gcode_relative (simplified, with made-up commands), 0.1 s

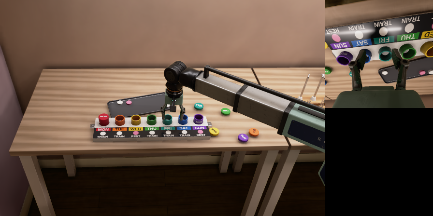R 638 -465 929, 0 -1 -100, 100 -7 0, 64. Base. Camera 753 573 1842, -5 -77 -64, -100 4 3

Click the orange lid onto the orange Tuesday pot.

G91 G1 X-23.4 Y1.8 Z-1.3 A0.0 B0.0 C-0.4 S63.6
